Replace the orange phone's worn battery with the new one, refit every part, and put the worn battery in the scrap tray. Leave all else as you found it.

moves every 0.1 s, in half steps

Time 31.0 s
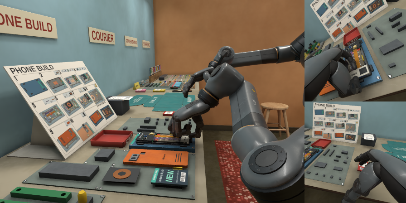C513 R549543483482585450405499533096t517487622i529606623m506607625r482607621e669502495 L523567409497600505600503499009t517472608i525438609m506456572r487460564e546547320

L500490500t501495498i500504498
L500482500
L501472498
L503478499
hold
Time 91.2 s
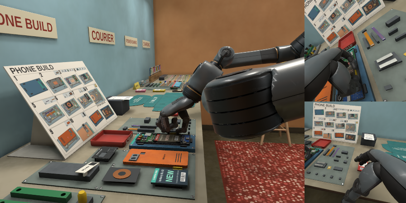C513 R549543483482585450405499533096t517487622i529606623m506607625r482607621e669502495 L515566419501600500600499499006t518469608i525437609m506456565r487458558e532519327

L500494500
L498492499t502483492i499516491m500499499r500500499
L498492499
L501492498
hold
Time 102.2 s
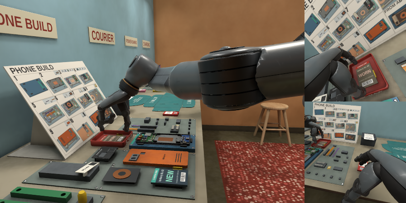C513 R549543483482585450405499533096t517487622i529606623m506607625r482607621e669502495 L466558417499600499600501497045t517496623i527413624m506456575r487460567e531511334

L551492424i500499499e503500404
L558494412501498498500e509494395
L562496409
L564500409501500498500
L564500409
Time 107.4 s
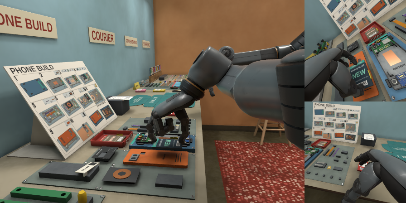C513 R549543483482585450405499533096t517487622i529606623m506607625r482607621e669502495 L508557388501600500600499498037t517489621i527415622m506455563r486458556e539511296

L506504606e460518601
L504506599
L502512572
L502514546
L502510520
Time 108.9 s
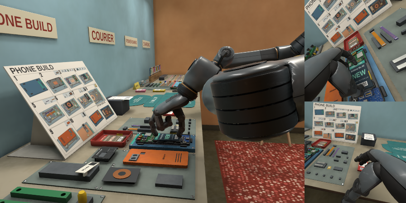C513 R549543483482585450405499533096t517487622i529606623m506607625r482607621e669502495 L509563411501600500600499497038t516490621i527416622m506455563r486458556e532517319

L500512500
L501518498
L501524498
L500528500
L498530499
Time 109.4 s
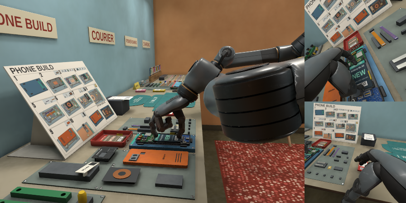C513 R549543483482585450405499533096t517487622i529606623m506607625r482607621e669502495 L510564412501600501600499497037t516490621i527416622m506455563r486458556e533517319

L498528499
L498522499
L498514499
L501506498e499494497
L501500498e498490499
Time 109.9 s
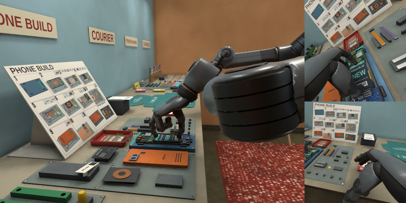C513 R549543483482585450405499533096t517487622i529606623m506607625r482607621e669502495 L510564411501600501600499497037t516490621i527416622m506455563r486458556e532517319

hold
L500498500
hold
L499498497
hold
Lt501489498i499512498
Lt500496500i500504500
Lt500501501i500499501
Lt500502501i500499502
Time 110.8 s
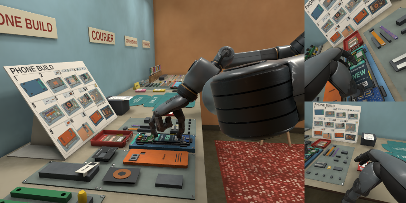C513 R549543483482585450405499533096t517487622i529606623m506607625r482607621e669502495 L509563411501600501600499497038t516490622i527416622m506455563r486458556e532516318

Li500498502
L500502500i500499502
L500500500i500499501
L501490503t500499500i500498501
L499480502
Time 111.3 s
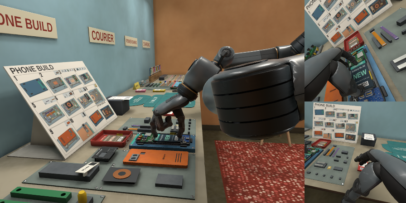C513 R549543483482585450405499533096t517487622i529606623m506607625r482607621e669502495 L509562411501600501600499497040t516491622i527414625m506455563r486458556e532516318

L500482500t500501501i500498501m500501503r500501502
Lt500504501i500498500m500501507r500501505
Lt500505501i500498500m500502507r500500506
Lt500505500m500500506r500501506
Lt501503500i500498500m500500505r500501505
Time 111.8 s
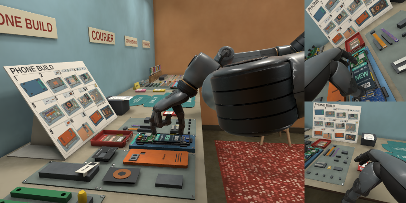C513 R549543483482585450405499533096t517487622i529606623m506607625r482607621e669502495 L509560411501600500600499497045t516496624i527411625m506457571r487458563e532515318

Lr500501504
L499494508t501497497i500505493
L493486521t500491489i499511485
L484484543501500503500t500489485i499511485
L476488568501500507500t500491488i499509491
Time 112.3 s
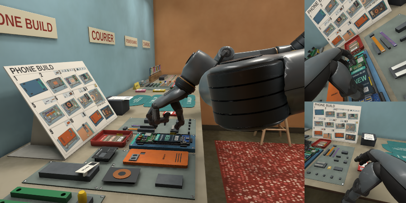C513 R549543483482585450405499533096t517487622i529606623m506607625r482607621e669502495 L508558416501600501600499497032t517488614i527422612m506457574r487459566e531514323

L471496585501498507500t500491494i499510497
L468502593501498507500t500490498i499510499e503490592
L470514587501500507500t500489499i499512499e509492584
L472532577501500507500t500491500i499512500
L480544552502498505500t500494500i499505500
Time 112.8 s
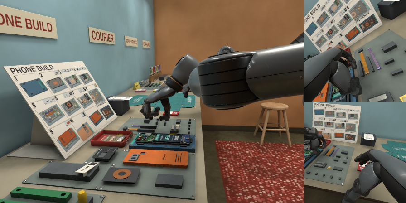C513 R549543483482585450405499533096t517487622i529606623m506607625r482607621e669502495 L500561439495600501600505498009t517473608i525438609m506457574r487459566e533513346

L489548526t500495500i499505500
L496534505501500503500t500494500
L500516500t500504499i500502499
Lt501500498i500506498m500500499r500500499
Lt500499499i500500501m500500501r500500501
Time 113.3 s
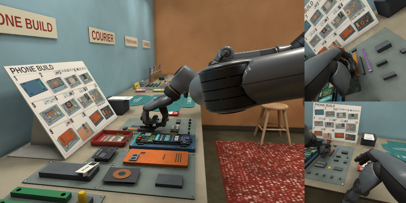C513 R549543483482585450405499533096t517487622i529606623m506607625r482607621e669502495 L498568442493600501600507499003t517470607i525444608m506457574r487459566e535517350

Lt500497500i500499501
Lt499497501r500500501
L501504498t500499500i500501499m500499500
L501510498t501495498i500506497m500500497r500500497
L500514500t500499500i500501500m500500499r500500499
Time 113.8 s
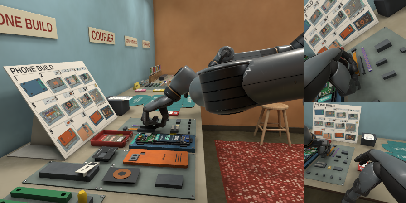C513 R549543483482585450405499533096t517487622i529606623m506607625r482607621e669502495 L498569442493600501600507499000t517466607i525445608m506456574r487459566e535517349

L500514500t500499501i500498501m500500501
L500510500r500500501
Lm500500501
Li500498501
hold
Li500498501
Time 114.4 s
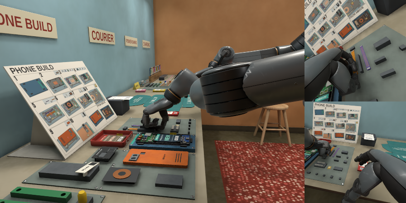C513 R549543483482585450405499533096t517487622i529606623m506607625r482607621e669502495 L498571442493600502600507499000t517465608i525444608m506456575r487459566e535518350

Lt500495500i500504501
hold
Lt500495500i500504501
Lt501497498i500502499
Lt501490494i499508494m500500497r500500498
Lt503484489i499514489r500500497
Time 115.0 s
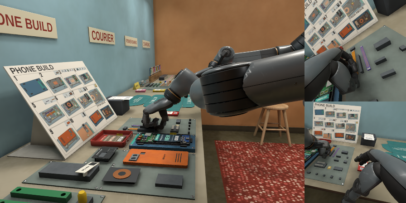C513 R549543483482585450405499533096t517487622i529606623m506607625r482607621e669502495 L498570442493600502600507499000t517462608i525446609m506456574r487459566e535518350

Lt503482488i499516488m500500497
Lm500500497r500500497
Lm500500497r500500497
Lm500500497
L500500500t504481489m500500497r500500497
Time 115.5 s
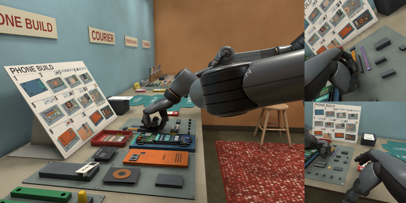C513 R549543483482585450405499533096t517487622i529606623m506607625r482607621e669502495 L498570442493600502600507499000t517462608i525446609m506456569r487459561e535518350

L500496500
L500488500m500500497r500499497
L500480500
L500482500i499517488m500500497r500499498
L500490500
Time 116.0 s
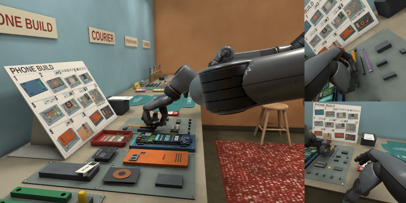C513 R549543483482585450405499533096t517487622i529606623m506607625r482607621e669502495 L498567442493600502600507499000t517462608i525446609m506456565r487458557e535517350

hold
Lm500499499r500499499
hold
L504492495
L509476489e493484486
L523468471
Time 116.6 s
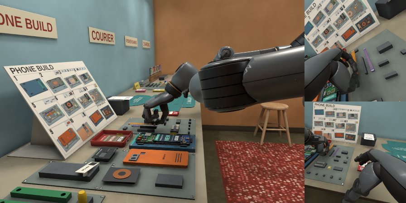C513 R549543483482585450405499533096t517487622i529606623m506607625r482607621e669502495 L500564441493600502600507499000t517462609i525446609m506455563r486457556e534515348

L542472446
L557484426
L564492418
L564498418501498498500e497506425
L563504422499498497500
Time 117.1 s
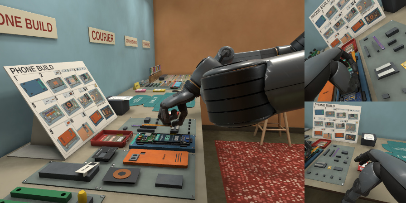C513 R549543483482585450405499533096t517487622i529606623m506607625r482607621e669502495 L515561421493600503600507499000t517462609i525446609m506455563r486457556e532516330

L551512435
L536518454
L522516474
hold
hold
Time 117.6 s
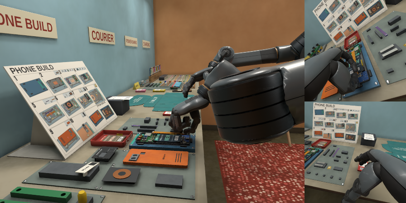C513 R549543483482585450405499533096t517487622i529606623m506607625r482607621e669502495 L522564412494600502600506499000t517462609i525446609m506455563r486457556e533519321

L500500500
hold
L500504500
L500510500503500499500
L500514500
L501512498
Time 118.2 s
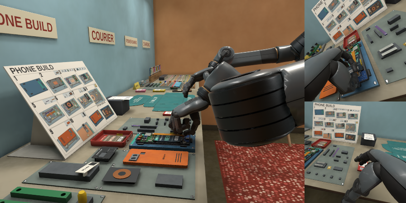C513 R549543483482585450405499533096t517487622i529606623m506607625r482607621e669502495 L522565412494600503600506499000t517462609i525446609m506455563r486457556e533520321

L500508500
L500504500
hold
hold
Lt502490495i500509495
Lt500501500i500501500
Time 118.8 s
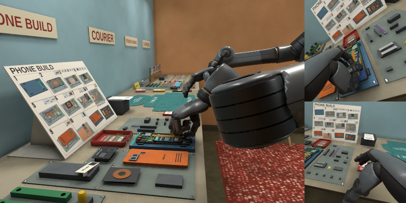C513 R549543483482585450405499533096t517487622i529606623m506607625r482607621e669502495 L522566412494600503600506499000t517462609i525446609m506455563r486457556e533520321

Li500499500
Lt500502500i500498500
Lt500503500i500497500
Lt500504500i500497500
Lt500504501
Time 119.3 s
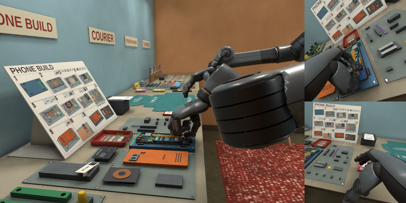C513 R549543483482585450405499533096t517487622i529606623m506607625r482607621e669502495 L522567412494600503600506499000t517464608i525443609m506455563r486457556e533520321

hold
Lt500503501
hold
L497494501
L493482501t500500501m500500502r500501502
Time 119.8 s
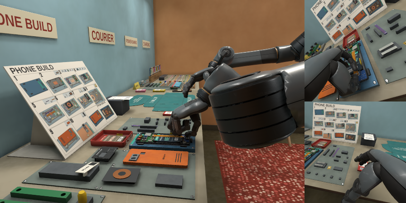C513 R549543483482585450405499533096t517487622i529606623m506607625r482607621e669502495 L522566412494600503600506499001t517467609i525442609m506455563r486457556e533520321

L475480503499500497500t500499500m500501505r500502504e496482500
L449490507497500492500t500498499m500501507r500502506e495480502
L440502510496500490500m500501507r500502506
L453512509497502492500m500500506r500500506
L474518504r500500504
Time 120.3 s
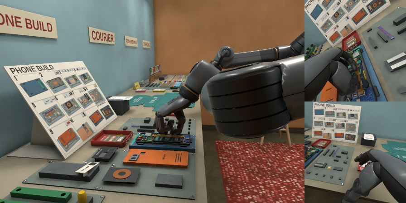C513 R549543483482585450405499533096t517487622i529606623m506607625r482607621e669502495 L510565414501600500600499499000t517465608i525442609m506456573r487460565e532517322

L491518501m500500502
L498518499m500500501r500500501
L501524498
L501526498
L501524498499500497500t500499500i500502500
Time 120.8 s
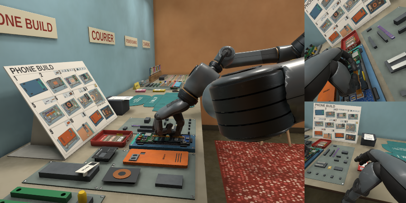C513 R549543483482585450405499533096t517487622i529606623m506607625r482607621e669502495 L510567414499600501600501498000t517465606i525443608m506456574r487460566e532518322

L501516498t501495499i500505498m500500498r500500498
L501502498t501491497i499508496m500500497r500500497
L501488498t502489496i499509495m500500497
L498472499t501493498i500505498m500500497r500500497
L500472500t499505503i500495503m500500503r500500503
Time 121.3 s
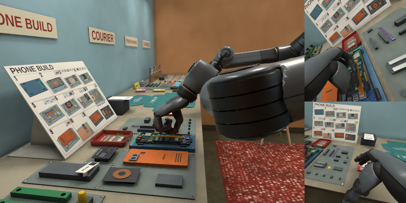C513 R549543483482585450405499533096t517487622i529606623m506607625r482607621e669502495 L510564414501600500600499498000t518459605i524448606m506456571r487460563e532517322

hold
hold
L500500500i500498501
hold
L499494508e498492510
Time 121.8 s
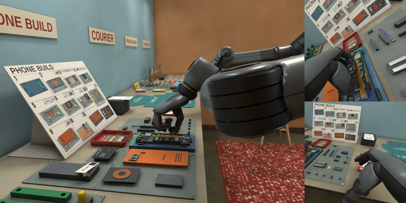C513 R549543483482585450405499533096t517487622i529606623m506607625r482607621e669502495 L510563414501600500600499498000t517464607i525443609m506456575r487460566e532517322

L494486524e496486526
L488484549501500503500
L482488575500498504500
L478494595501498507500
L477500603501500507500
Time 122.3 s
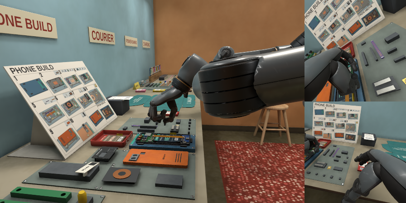C513 R549543483482585450405499533096t517487622i529606623m506607625r482607621e669502495 L505560432498600500600502499000t517464607i525443609m506456575r487460566e532515337

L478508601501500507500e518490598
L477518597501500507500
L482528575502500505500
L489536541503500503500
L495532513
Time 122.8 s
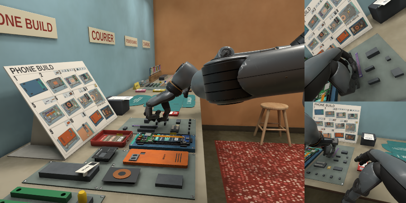C513 R549543483482585450405499533096t517487622i529606623m506607625r482607621e669502495 L501567451494600501600506499000t517464607i525443609m506456575r487460566e538515359

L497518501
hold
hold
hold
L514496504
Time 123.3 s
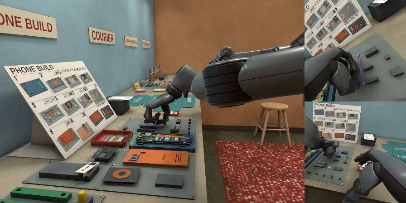C513 R549543483482585450405499533096t517487622i529606623m506607625r482607621e669502495 L501568451494600501600506499000t517464607i525443609m506456575r487460566e538516359

L530492506
L537496509499502502500
L531504509
L520506504
L506502500
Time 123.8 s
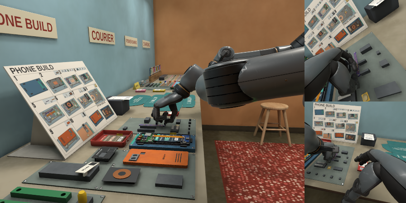C513 R549543483482585450405499533096t517487622i529606623m506607625r482607621e669502495 L508568453493600501600507499000t517464607i525443609m506456575r487460566e539517360

hold
hold
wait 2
L500506500503502499500
L500514500e498500495
L501516498
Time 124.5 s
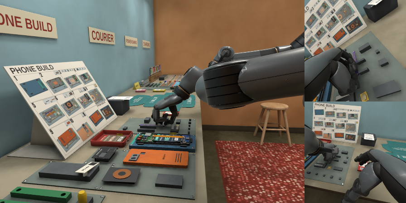C513 R549543483482585450405499533096t517487622i529606623m506607625r482607621e669502495 L508570453493600502600507498000t517464607i525443609m506456575r487460566e539517360

L500510500
L500506500
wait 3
Lt501499500i500500501
Lt501495500i500504500
Lt500495500
